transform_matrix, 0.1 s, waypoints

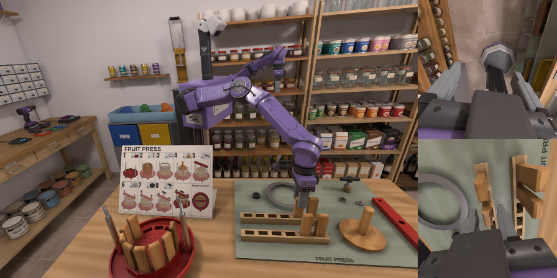R 621 -376 117, 0 0 -100, 40 -92 0, 35. L 375 321 381, 0 0 -100, 22 -97 0, 94. Base. Camera 642 -1009 625, -48 78 -40, 87 49 -7
right matrix: 0.917 0.398 0.004 0.621 0.398 -0.917 0.002 -0.376 0.004 0.000 -1.000 0.117; gripper: 0.035
left matrix: 0.974 0.225 -0.001 0.375 0.225 -0.974 -0.001 0.321 -0.001 0.001 -1.000 0.381; gripper: 0.094
base: 0.000 0.000 0.000

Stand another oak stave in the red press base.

right matrix: 0.917 0.399 -0.002 0.621 0.399 -0.917 -0.003 -0.376 -0.003 0.002 -1.000 0.118; gripper: 0.000
left matrix: 0.976 0.219 -0.001 0.375 0.219 -0.976 0.000 0.320 -0.001 0.000 -1.000 0.382
base: 0.000 0.000 0.001
